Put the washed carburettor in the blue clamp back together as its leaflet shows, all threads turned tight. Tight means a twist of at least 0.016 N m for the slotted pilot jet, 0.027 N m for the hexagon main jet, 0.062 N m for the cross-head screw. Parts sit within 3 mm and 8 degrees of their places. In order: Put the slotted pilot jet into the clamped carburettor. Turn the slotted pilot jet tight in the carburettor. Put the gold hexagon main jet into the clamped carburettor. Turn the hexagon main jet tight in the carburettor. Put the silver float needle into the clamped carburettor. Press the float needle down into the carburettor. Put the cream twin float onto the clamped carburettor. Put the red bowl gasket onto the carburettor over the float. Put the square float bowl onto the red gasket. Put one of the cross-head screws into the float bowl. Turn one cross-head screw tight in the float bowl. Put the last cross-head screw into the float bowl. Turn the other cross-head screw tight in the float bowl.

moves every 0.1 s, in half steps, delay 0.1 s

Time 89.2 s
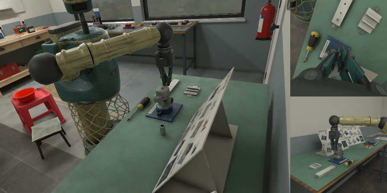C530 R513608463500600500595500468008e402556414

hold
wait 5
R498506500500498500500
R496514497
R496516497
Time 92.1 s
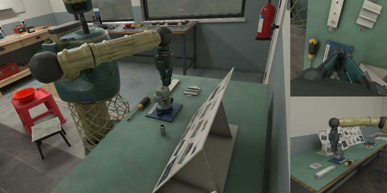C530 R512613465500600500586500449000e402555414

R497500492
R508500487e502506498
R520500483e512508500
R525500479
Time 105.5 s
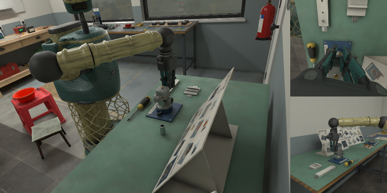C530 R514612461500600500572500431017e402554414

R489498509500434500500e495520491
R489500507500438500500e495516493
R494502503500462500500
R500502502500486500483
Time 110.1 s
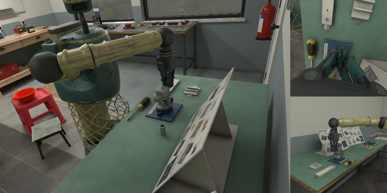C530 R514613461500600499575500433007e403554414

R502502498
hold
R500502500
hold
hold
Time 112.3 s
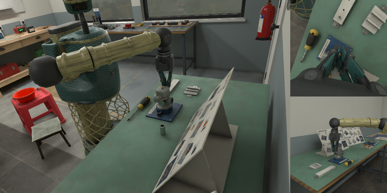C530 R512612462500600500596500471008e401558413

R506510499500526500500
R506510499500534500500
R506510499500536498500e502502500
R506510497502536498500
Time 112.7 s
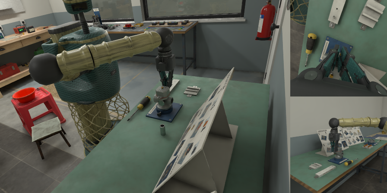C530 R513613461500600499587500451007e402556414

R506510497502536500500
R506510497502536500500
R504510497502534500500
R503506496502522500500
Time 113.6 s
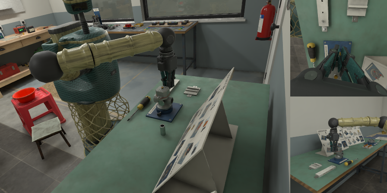C530 R515612461499600500570500429008e403554415

hold
hold
hold
hold
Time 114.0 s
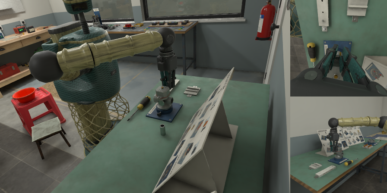C530 R515612460499600500570500429017e402554415

R507498509500502498503e508502501
R513494522500504500500e518498504
R519492539500514500500e529488512
R521492553500532500500e534480519
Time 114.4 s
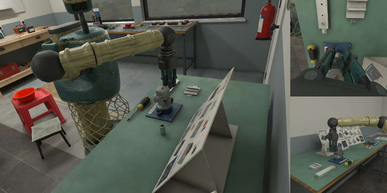C530 R517612465500600500567500426020e406553416

R515504556500558500500e530476520
R507518553500580500500e524474519
R501524551500592500500e520472519
R497526550500594500500e516474518
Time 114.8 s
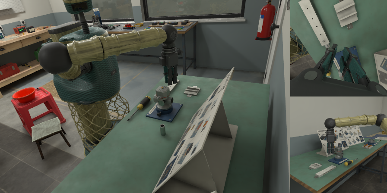C530 R519615476500600500518500402020e412547420

R495526552500592500500e516472520
R492526549500588500500e514472520
R493534537500568500500e512482514
R495544524500544500500e511498506
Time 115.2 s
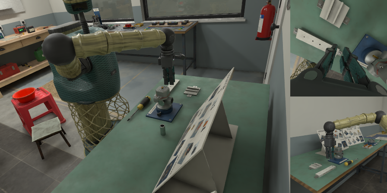C530 R517621486500600500458499409020e416542425

R499542510500522500500
R499534504
R500518502
hold
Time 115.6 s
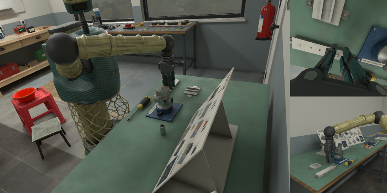C530 R517628488500600499449499414020e418543425

hold
hold
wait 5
R500510498
R501522496
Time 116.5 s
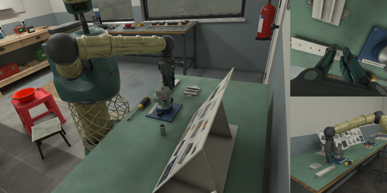C530 R517629487500600500449500414020e418543425

R500528498
R500524500e503516492
R500514500e501514492
R500504500e499504496
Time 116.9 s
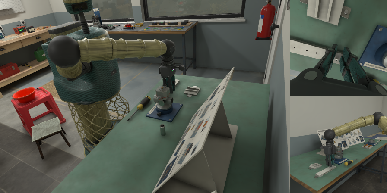C530 R517634487500600500449500414020e419546424

Re498498500
R500498502500500500487
hold
hold
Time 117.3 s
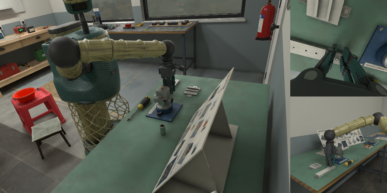C530 R517634487500600500449500414008e418546424

hold
hold
hold
R500488500
R500472500500502500500
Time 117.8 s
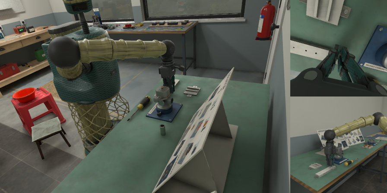C530 R517634487500600500449500414008e418546424

R499450490500510500500
R495432475500520500500e468476500
R490420454500538500500e452474496
R486414434500556500500e442472494
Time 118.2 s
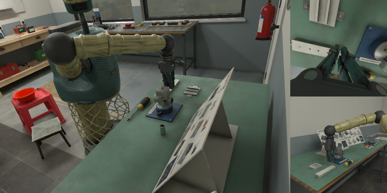C530 R516620481500600500436500423008e411540424

R484410421500566500500e436468498
R479416417500570500500e436470500
R470430407500572502500e432480495
R461448398500576502500e429490491
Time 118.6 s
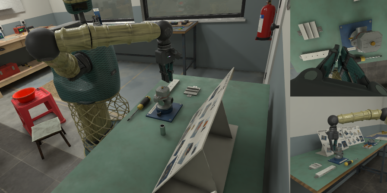C530 R513603465501600500409501459008e397535423

R453470393500574502500e427500486
R451488395500570502500e429508485
R457500412498560502500e441510488
R467510431498548502500e457510490
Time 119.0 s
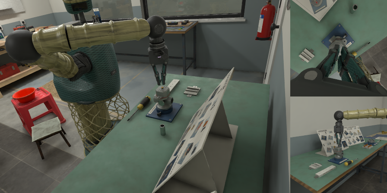C530 R503598442500600501401500512008e382536420

R481528459498530500500e477512491
R494546483498516500500e493514491
R500548498e503512494
R501534504e506508497
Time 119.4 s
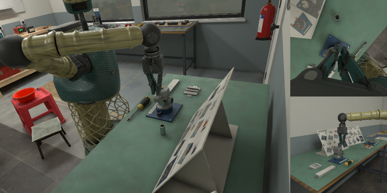C530 R499604434500600500405500532008e379539418

R501516504e504504499
R501504504500500500500e502502498
hold
hold
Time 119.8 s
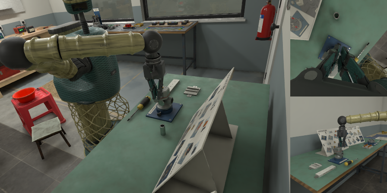C530 R499608435500600500405500532008e380540418

R500498500
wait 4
R502506502
R502510502
R502514502
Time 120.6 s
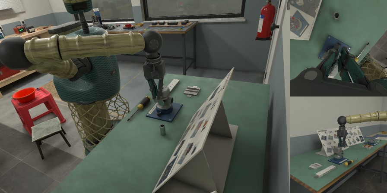C530 R499609435500600500405500532008e380540418

R500512502
R500512502
R500510500
R500506500
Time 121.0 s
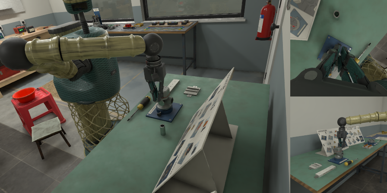C530 R500611435500600500405500532008e380540417

R500502502
hold
hold
R496502503500524500500
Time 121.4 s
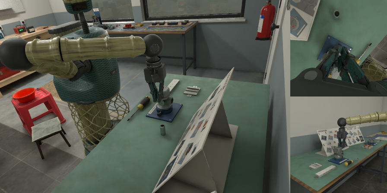C530 R500612435500600500405500532008e380540417

R491502505500546502500e493492505
R491502507500554502500e495490505
R491502507500552502500e495486507
R495502505500532500500e497490506
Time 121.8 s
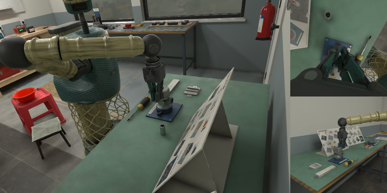C530 R498612436500600500420500560008e379538419

R498502502500510502507
R499500496500490502500
R497498490500478500500
R500498486500472500500
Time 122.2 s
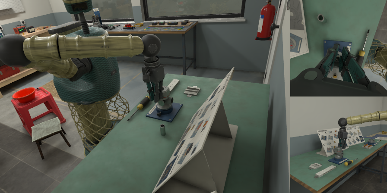C530 R497612435500600500423500563015e378538418

R502498486500474500485e501514492
R508500489500484500500
R511502491
R512502498
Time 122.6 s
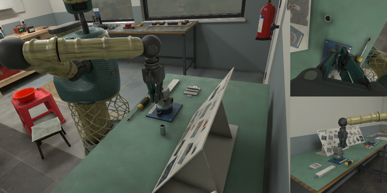C530 R498612432500600501414500551000e379540418

R510502501
R507500505
R503498510
R492498515
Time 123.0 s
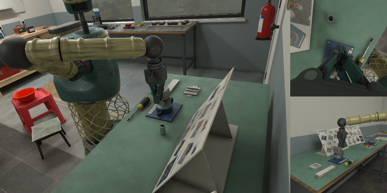C530 R500612432500600500414500551000e381539418

R481500520
R475498525500498500500
R475498523e478508495
R482498512
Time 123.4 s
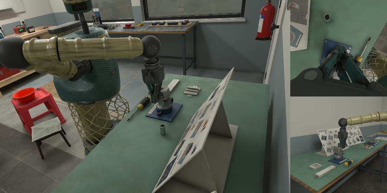C530 R496612435500600499414500551000e376540418

R490498501
R507498491
R524500487
R522504489
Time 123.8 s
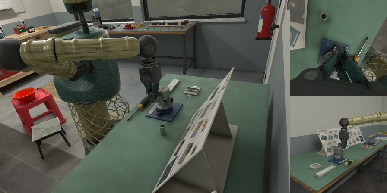C530 R496612434500600500414500551000e377540418

R508506497
hold
hold
R509500495
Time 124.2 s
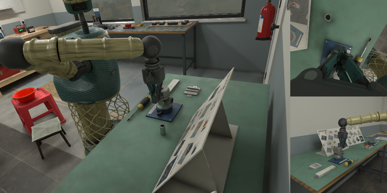C530 R498613433500600500414500551000e378540418

R515500492
R514500498e514502500
R505500509
R492502515
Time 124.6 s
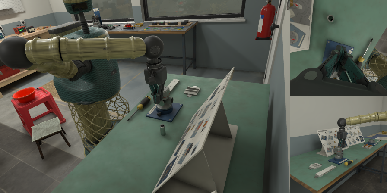C530 R500613433500600500414500551000e381540418

R481504522
R472504527
R475502525
R482500514
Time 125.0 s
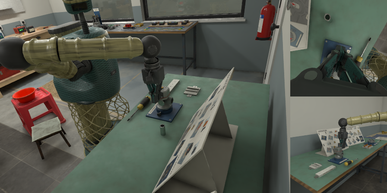C530 R495613435501600500414501551000e376540418

R490498501
R516498488e514504498
R539500477e536502501
R534504488e532498502
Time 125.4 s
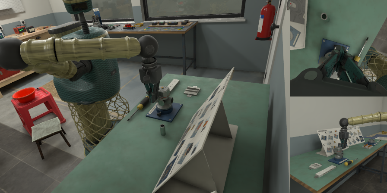C530 R499612433500600500414500551000e379540418

R511502506
R492502515
R481504522
R472504527
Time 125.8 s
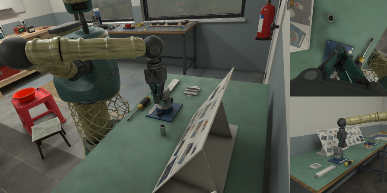C530 R499613433500600500414501551000e379539418

R472502527
R480500516
R490498503
R516498486e514506498
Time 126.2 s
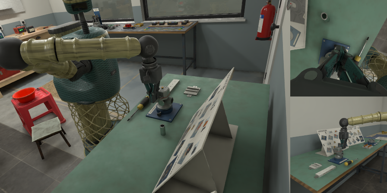C530 R495612436500600500414500551000e375540418

R539500477e536502501
R534504486e530498502
R511502506e512498502
R490502515
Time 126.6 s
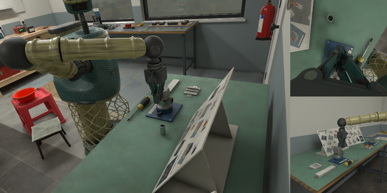C530 R500613432500600501414499551000e381540418

R481504522
R477504525
R475502525
R480500516
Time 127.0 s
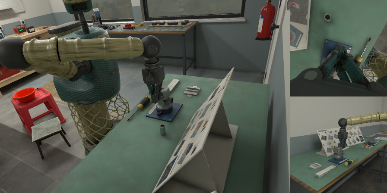C530 R496613435500600500414501551000e377540418

R490498503
R516498486e514504498
R539500477e536502501
R532504488
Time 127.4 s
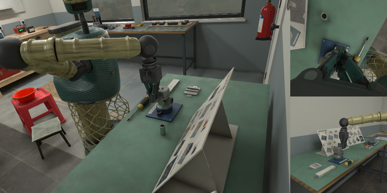C530 R497612434500600500414500551000e379540417

R511502506
R492502515
R483504520
R475504525
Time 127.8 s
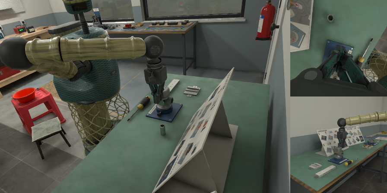C530 R499613433500600500414500551000e379540418

R473502525
R480500516
R490498503
R516500486e514504498
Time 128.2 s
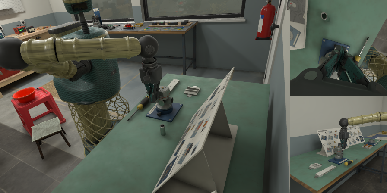C530 R495612436500600500414500551000e376540418

R537500477e536502501
R532502488
R511502506
R492502515
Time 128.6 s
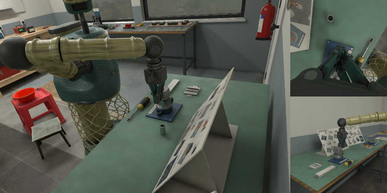C530 R500613433500600500414500551000e381540418

R481504522
R475504525
R475502525
R480500514
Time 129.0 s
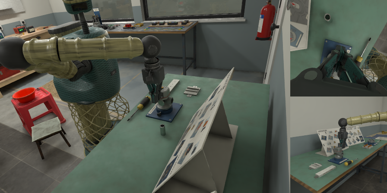C530 R496613435501600499414501551000e377539418

R490498503
R516498488e515506496
R537500477e536504499
R532504486
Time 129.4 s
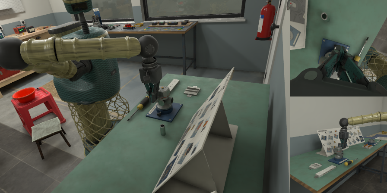C530 R499612433500600500414500551000e379540417

R511502506
R492502515
R481504520
R475504525
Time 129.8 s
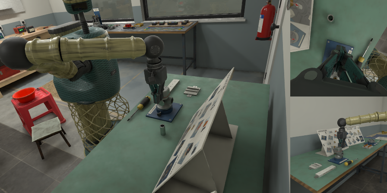C530 R499613433500600500414500551000e379540418

R473502525
R480500516
R490498503
R516498488e514504498
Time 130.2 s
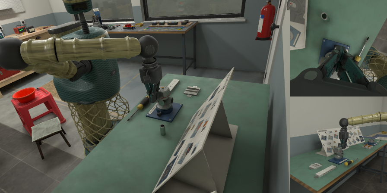C530 R495613436500600500414500551000e376540417

R537500477e536500501
R534504486e532496504
R512502504e512498504
R492502515e494502499
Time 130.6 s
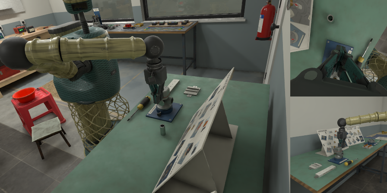C530 R500613433500600500414499551000e381540418

R481504522e484502498
R472504527e478502497
R470502526e478504497
R478500515e482506496
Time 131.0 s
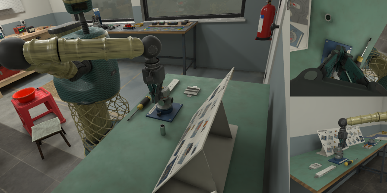C530 R496613435501600499414501551000e376540417

R490498503
R516498486
R539500477
R534502488
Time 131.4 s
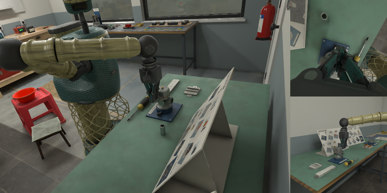C530 R497612434500600500414500551000e379540418

R511502506
R492502515
R481504520e484506496
R472504527e476510495
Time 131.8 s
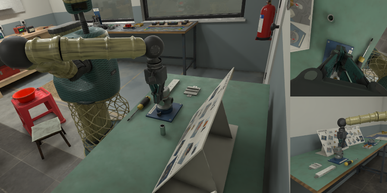C530 R499612433501600500414501551000e379539418

R470504528e476508495
R478500515
R485498504
hold
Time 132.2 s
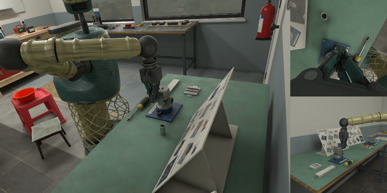C530 R495613436500600500414500551000e375540417

hold
R498500500
hold
hold
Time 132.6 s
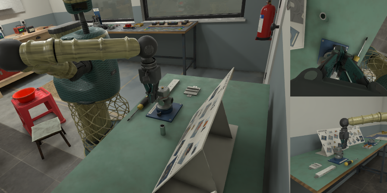C530 R494612435500600500414500551000e375541417

hold
R502500502
R501498504
hold
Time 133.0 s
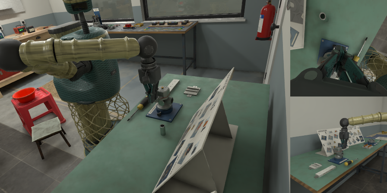C530 R494612435500600500414500551000e375540417

hold
hold
R513498492500492500517
R526496485500482500500
R526498489500478500500
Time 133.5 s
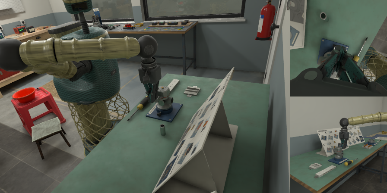C530 R496612434500600500412500547012e377540417

R516500498500478500500
R511498508498478500500e512506498
R510498513498480500500
R507502511500488500500
